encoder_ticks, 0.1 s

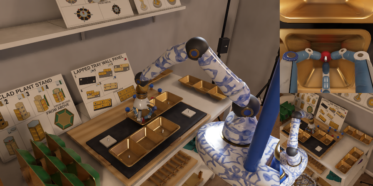R joints -29 40 -11 97 11 45 -47, 518 178 41, -1 0 -100, 49 87 0, 26, tips 0 -23 132, 19 10 132, -17 8 133. Torso joints 520. Base. Camera -185 932 810, 60 -63 -50, -72 -69 1
1715,2499,1920,3146,2168,2563,1511,26,0,-23,132,19,10,132,-17,8,133,520,0,0,2048

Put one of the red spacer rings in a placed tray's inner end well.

1718,2502,1922,3141,2169,2567,1508,32,0,-26,132,21,11,132,-20,10,133,520,0,0,2048
